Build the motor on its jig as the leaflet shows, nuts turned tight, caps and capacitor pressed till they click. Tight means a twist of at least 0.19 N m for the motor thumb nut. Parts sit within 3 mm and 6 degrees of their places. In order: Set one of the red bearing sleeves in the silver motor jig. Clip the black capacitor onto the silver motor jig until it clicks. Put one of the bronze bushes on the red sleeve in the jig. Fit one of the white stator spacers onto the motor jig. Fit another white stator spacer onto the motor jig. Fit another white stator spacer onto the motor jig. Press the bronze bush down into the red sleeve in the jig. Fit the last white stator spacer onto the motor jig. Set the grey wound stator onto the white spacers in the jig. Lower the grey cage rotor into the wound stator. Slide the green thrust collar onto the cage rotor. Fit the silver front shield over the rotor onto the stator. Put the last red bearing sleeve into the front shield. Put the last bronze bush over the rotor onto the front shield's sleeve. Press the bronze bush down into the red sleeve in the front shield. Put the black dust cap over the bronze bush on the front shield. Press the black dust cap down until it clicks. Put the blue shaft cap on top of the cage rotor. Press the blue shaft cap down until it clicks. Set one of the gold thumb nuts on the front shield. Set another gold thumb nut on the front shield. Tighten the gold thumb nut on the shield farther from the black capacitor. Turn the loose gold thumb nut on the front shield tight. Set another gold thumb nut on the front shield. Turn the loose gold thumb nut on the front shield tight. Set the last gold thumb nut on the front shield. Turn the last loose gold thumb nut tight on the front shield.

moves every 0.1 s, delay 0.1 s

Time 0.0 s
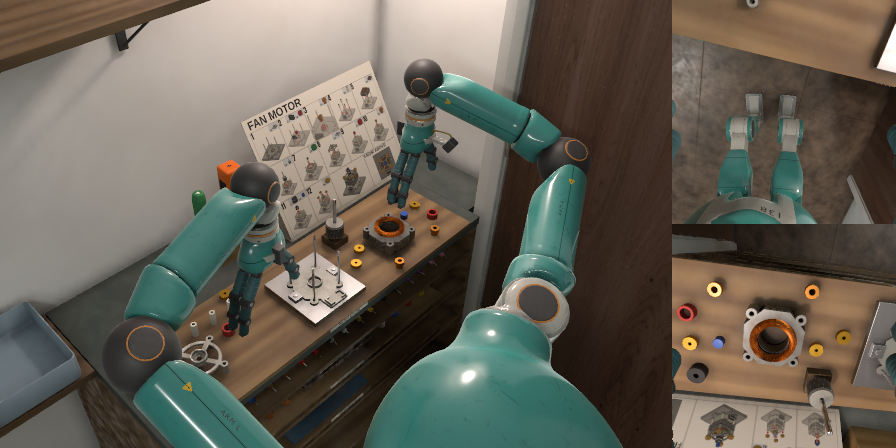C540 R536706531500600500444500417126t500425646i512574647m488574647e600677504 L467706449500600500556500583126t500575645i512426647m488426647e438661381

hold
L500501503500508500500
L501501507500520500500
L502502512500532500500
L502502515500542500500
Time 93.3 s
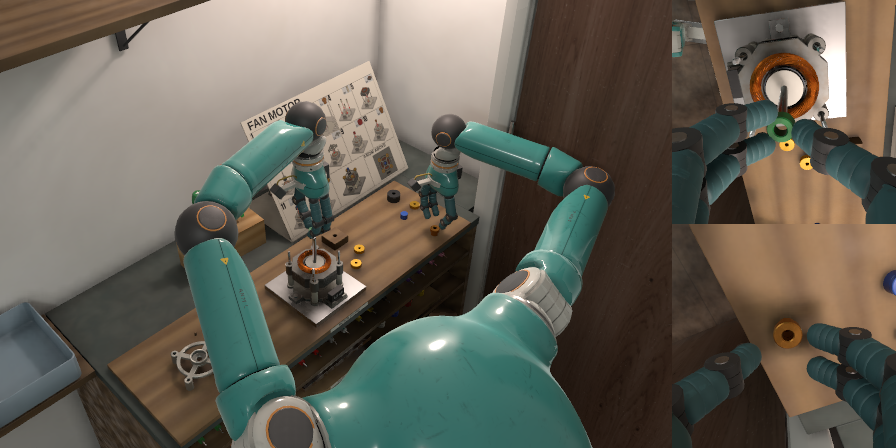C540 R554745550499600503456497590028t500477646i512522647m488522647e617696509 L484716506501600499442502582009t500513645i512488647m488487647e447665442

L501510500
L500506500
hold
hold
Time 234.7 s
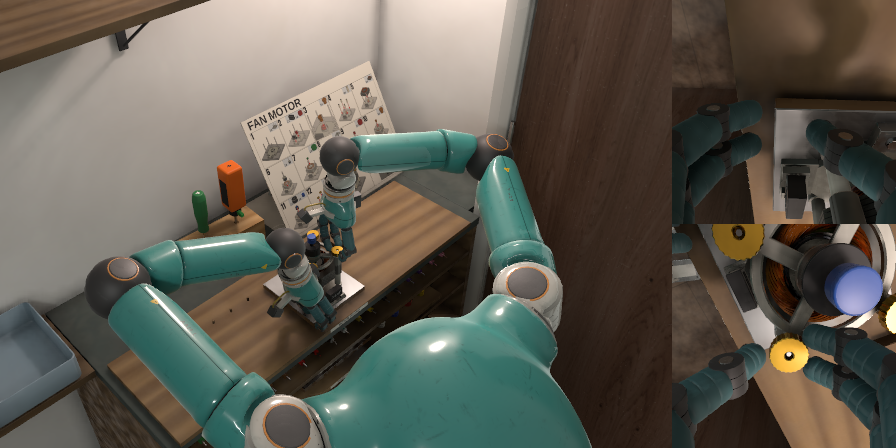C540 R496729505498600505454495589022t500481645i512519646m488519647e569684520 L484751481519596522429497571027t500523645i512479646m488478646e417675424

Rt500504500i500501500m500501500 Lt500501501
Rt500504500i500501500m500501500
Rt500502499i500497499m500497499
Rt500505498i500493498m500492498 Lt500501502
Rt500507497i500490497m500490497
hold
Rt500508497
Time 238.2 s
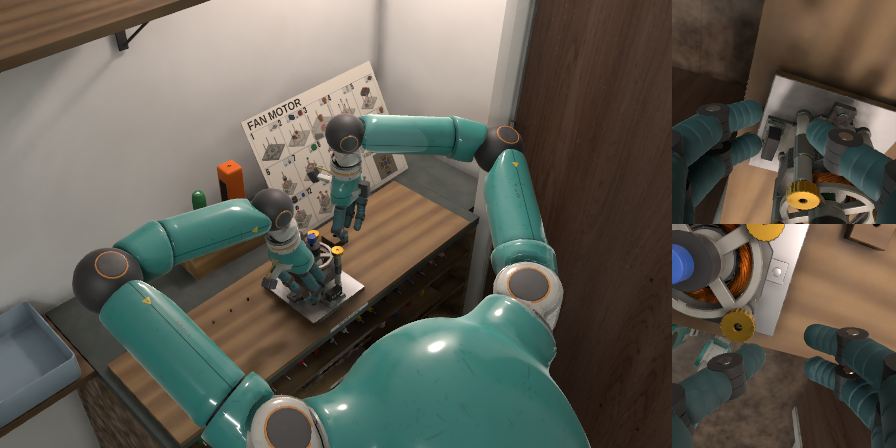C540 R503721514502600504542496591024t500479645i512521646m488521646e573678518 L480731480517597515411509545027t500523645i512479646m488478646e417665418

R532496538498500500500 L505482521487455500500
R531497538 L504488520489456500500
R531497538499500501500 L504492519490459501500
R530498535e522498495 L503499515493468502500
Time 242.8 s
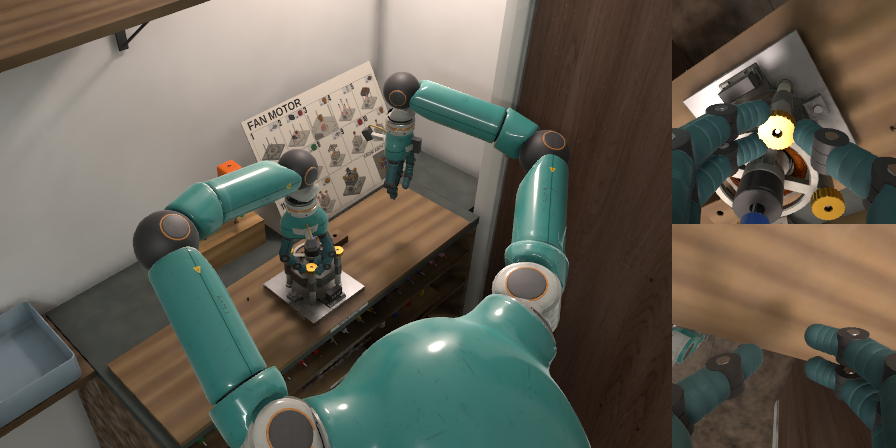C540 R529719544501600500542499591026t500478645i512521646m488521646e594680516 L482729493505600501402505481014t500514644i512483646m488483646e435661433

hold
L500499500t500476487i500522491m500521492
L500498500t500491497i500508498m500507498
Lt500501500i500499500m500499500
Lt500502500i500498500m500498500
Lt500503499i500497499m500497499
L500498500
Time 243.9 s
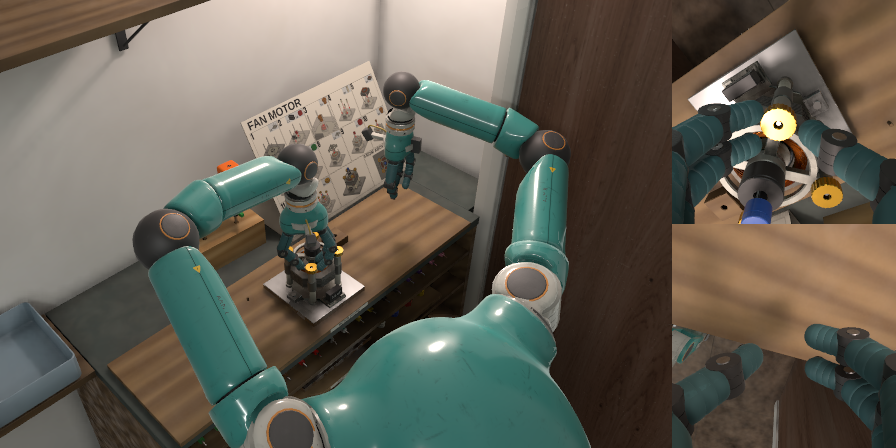C540 R529719544501600500542499591026t500478645i512521646m488521646e594680516 L482725493505600501402505483023t500518644i512479646m488478646e435660432

L489481515500537501500t500503501i500499501
L487484517500545500500m500499500
L485490518500548500500
L485496518500549500500t500501500m500499500
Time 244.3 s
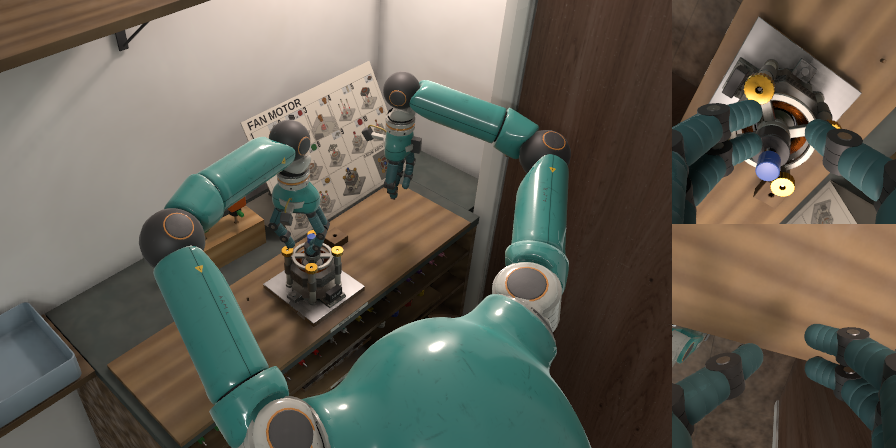C540 R529719544501600500542499591026t500478645i512521646m488521646e594680516 L477716499504600498408505540027t500522645i512478647m488478647e438664436

L487505517500546500500
L489514514500539500500
L493520509500525500500
L496521505500513500500
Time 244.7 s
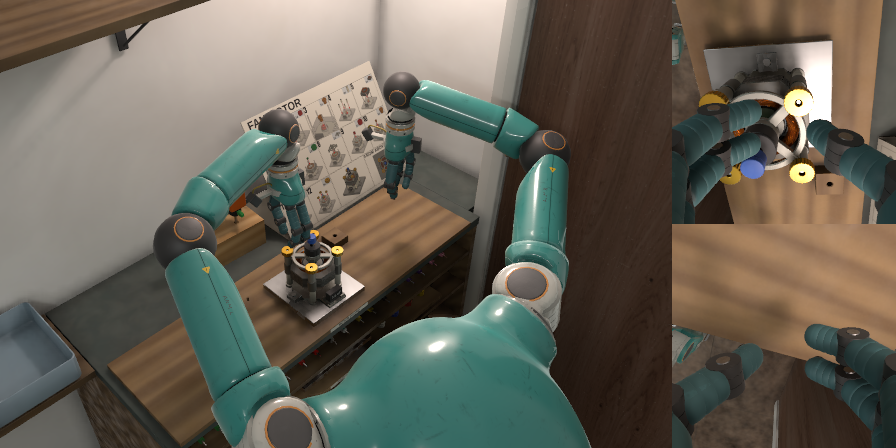C540 R529719544501600500542499591026t500478645i512521646m488521646e594680516 L471719506502600496448505585028t500523645i512478647m488478647e439670441

L499514502500505500500
L500505500
hold
hold
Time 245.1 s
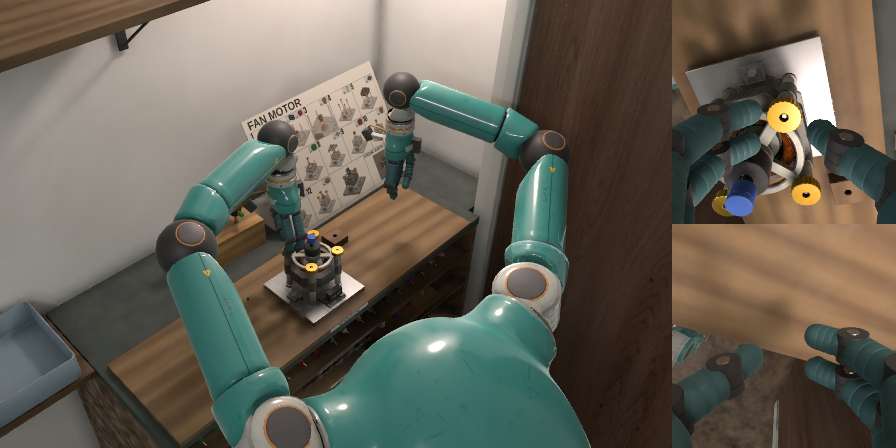C540 R529719544501600500542499591026t500478645i512521646m488521646e594680516 L471724506502600495455505589028t500523645i512478647m488478647e439672441

L498505500
L496511501
L496512501
L498508500
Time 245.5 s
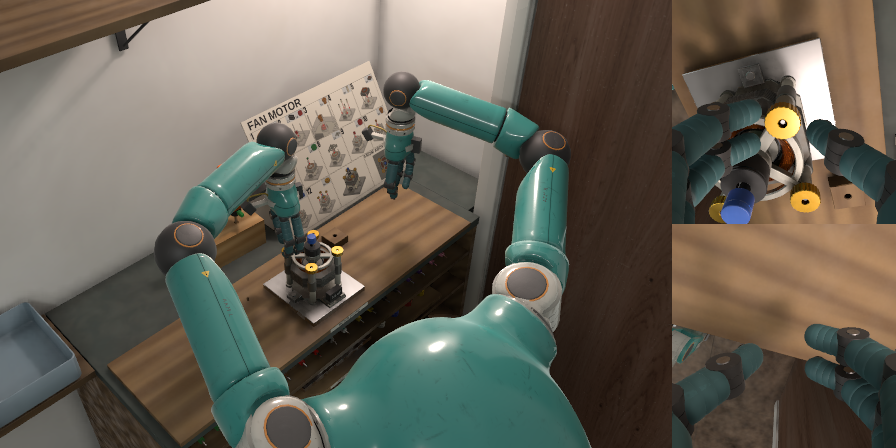C540 R529719544501600500542499591026t500478645i512521646m488521646e594680516 L470726506502600495454505589028t500523645i512478647m488478647e438673441

hold
hold
hold
Lt500496500i500506500m500506500
hold
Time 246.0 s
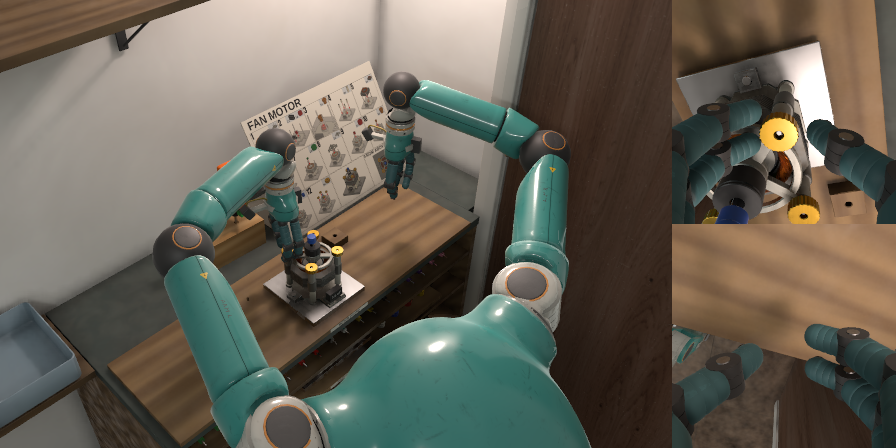C540 R529719544501600500542499591026t500478645i512521646m488521646e594680516 L470728506502600495454505589028t500523645i512478647m488478647e438674441

Lt500496501i500506500
Lt500496500i500506499m500500499
Lt500495500i500506499m500500499
Lt500494499i500501499
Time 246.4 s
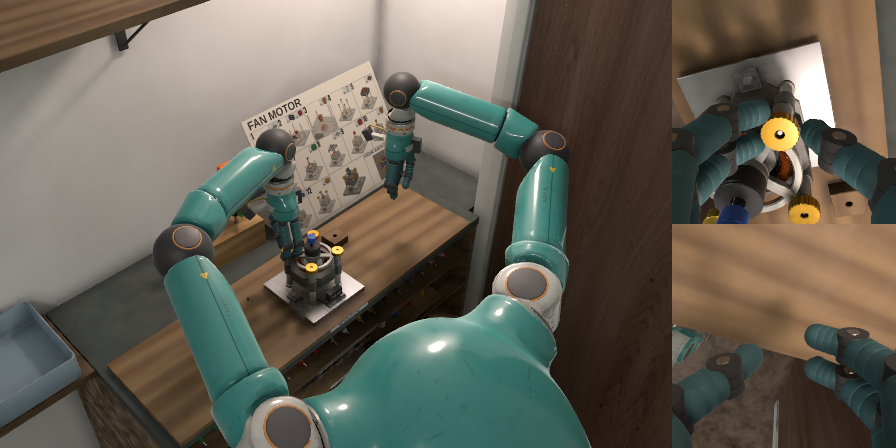C540 R529719544501600500542499591026t500478645i512521646m488521646e594680516 L470728506502600495454505589019t500518646i512484647m488480647e438674441

Lt500497499i500503499m500505499
Lt500495498i500506498m500508498
Lt500492496i500510497m500511497
Lt500494498i500507498m500508498
Lm500507498
Lt500494498i500505498
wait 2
Lt500497499i500503499m500503499
Lt500501500i500501500m500501500
Lt500502500i500499500m500498500
Lt500503500i500497500m500497500
Lt500504500i500496500m500496500
Lt500504500i500494500m500496500
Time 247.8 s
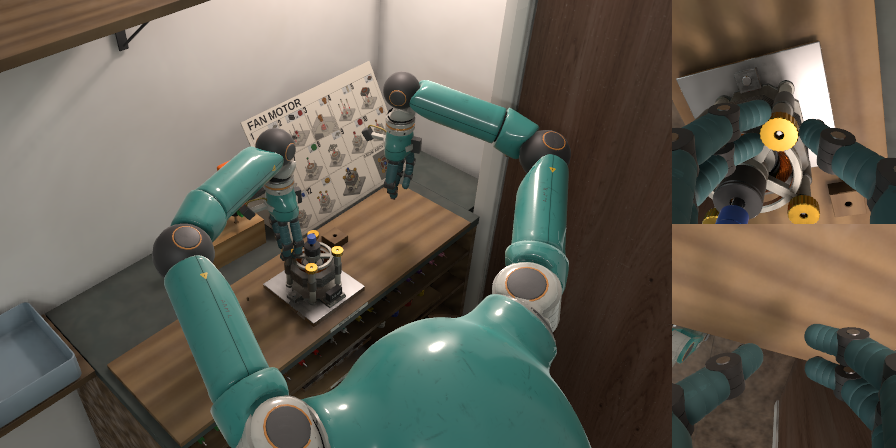C540 R529719544501600500542499591026t500478645i512521646m488521646e594680516 L470728506502600495454505589020t500519646i512483647m488479647e438674441

Lt500503500m500498500
Lm500501500
hold
hold
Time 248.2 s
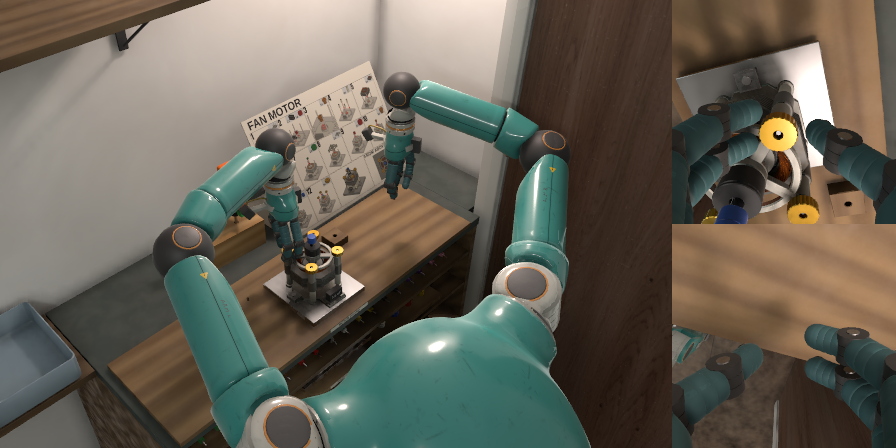C540 R529719544501600500542499591026t500478645i512521646m488521646e594680516 L470728506502600495454505589028t500523646i512478647m488477647e438674441

L501501500
L502501500500499500500t500495500i500505500m500505500
Li500506500m500506500
Lt500495500i500506500m500506500
Lt500495500i500506500m500506500
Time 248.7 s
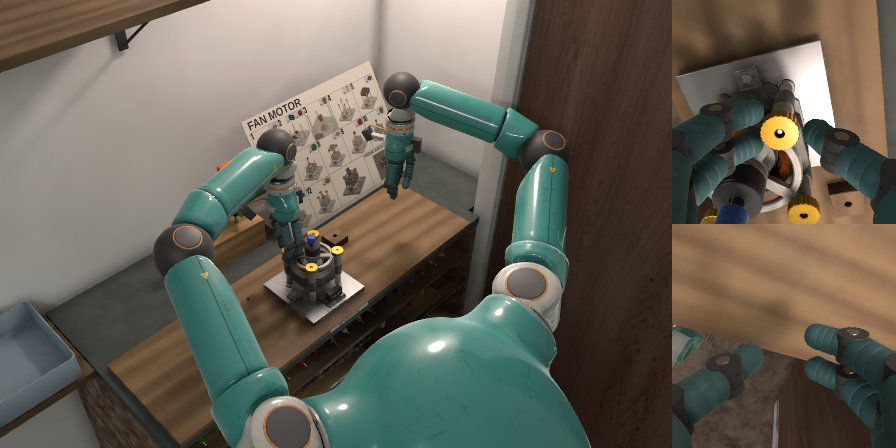C540 R529719544501600500542499591026t500478645i512521646m488521646e594680516 L470729506502600495454505588020t500519646i512482647m488481647e438674441

Lt500499499i500502499m500502499
Lt500495498i500504498m500504498
Lt500492496i500507497m500507497
Lt500490496i500508497m500508497
Lm500508497
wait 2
Lt500483493i500514495m500514495
L500499501500503500500t500472485i500523490m500523490
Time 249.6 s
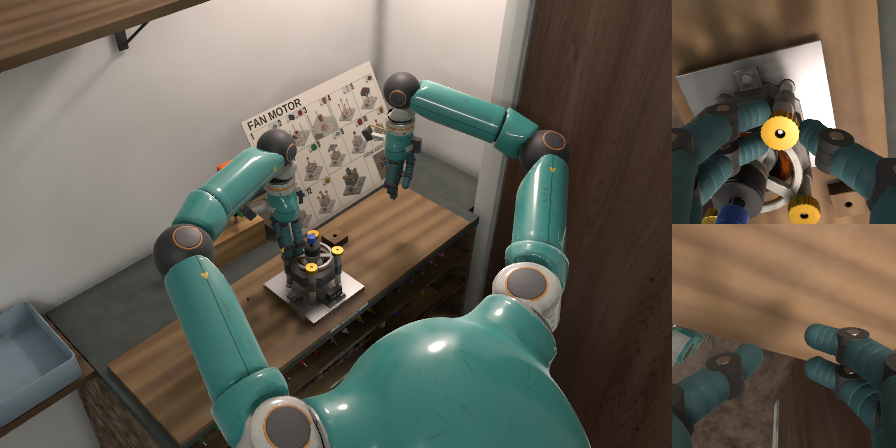C540 R529719544501600500542499591026t500478645i512521646m488521646e594680516 L470729506502600495454505588016t500517645i512484647m488483646e438674441

L500499501500517499500t500467480i500527486m500528486e502498500
L500499501500529499500i500527486
L500499500500522500500i500528486
hold
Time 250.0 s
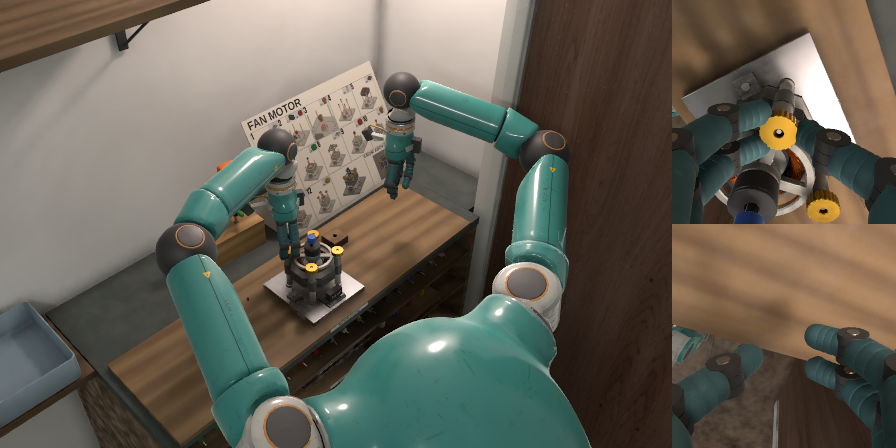C540 R529719544501600500542499591026t500478645i512521646m488521646e594680516 L470729507502600495478506597014t500515644i512484646m488484646e438674442

R500500500
hold
Lt500475487i500521491m500522491
Lt500491497i500508498m500508498
L500498500t500501500i500499500m500499500
L500498500t500502500i500498500m500498500
